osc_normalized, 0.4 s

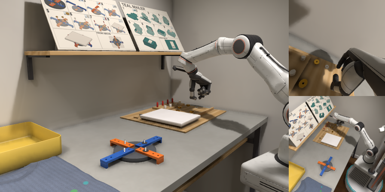R 751 -212 69, -2 0 -100, 3 -100 0, 12, tips 24 43 155, 25 91 157, 9 62 105, -14 57 94, -30 56 84. Base. Camera -263 913 358, 81 -56 -18, -57 -82 0

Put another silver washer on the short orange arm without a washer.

[0.092, -0.174, -0.229, 0.012, 0.002, -0.034, 0.83, 0.000, 0.000, 0.000, 0.000, 0.000, 0.000, 0.000, 0.000, 0.000, 0.000, 0.000, 0.000, 0.000, 0.000, 0.000, 0.000, 0.000, 0.000]
